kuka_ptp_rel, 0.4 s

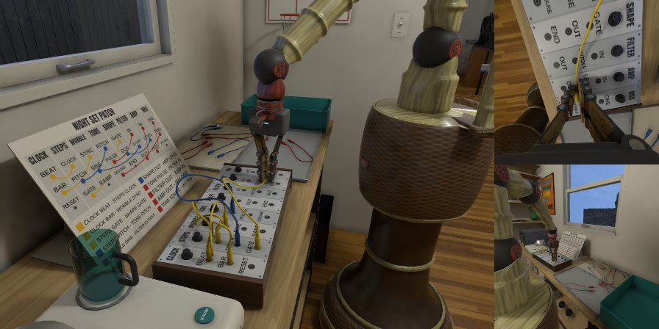R joints -23 1 80 47 0 50 141, 571 228 923, 1 0 -100, 88 -47 1, 8. Torso joints 285. Base. Camera 687 1012 1318, -7 -90 -42, -100 8 0

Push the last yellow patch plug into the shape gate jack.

PTP_REL {A1 -1.02, A2 -3.50, A3 -1.68, A4 -1.17, A5 -1.38, A6 6.55, A7 -22.58}
GRIP(0.0)
